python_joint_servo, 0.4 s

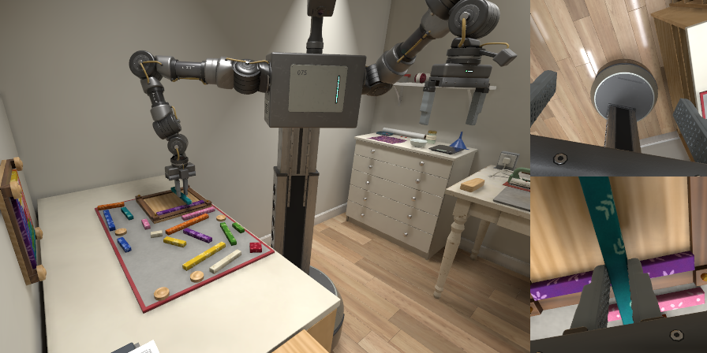R joints 54 103 -125 126 -21 -27 60, 92 -529 81, 0 0 -100, -52 85 0, 19. L joints 129 12 -127 79 -71 43 151, 588 183 469, 0 0 -100, 0 -100 0, 110. Torso joints 859. Base. Camera 1197 -325 562, -93 12 -35, 12 99 3
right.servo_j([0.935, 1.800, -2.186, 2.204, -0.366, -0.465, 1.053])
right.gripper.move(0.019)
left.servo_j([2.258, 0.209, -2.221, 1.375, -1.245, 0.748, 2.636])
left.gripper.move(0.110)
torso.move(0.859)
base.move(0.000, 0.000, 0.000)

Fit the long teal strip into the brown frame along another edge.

right.servo_j([0.619, 1.696, -2.328, 2.270, 0.163, -0.590, 0.844])
right.gripper.move(0.000)
left.servo_j([2.257, 0.210, -2.219, 1.378, -1.244, 0.744, 2.639])
torso.move(0.860)
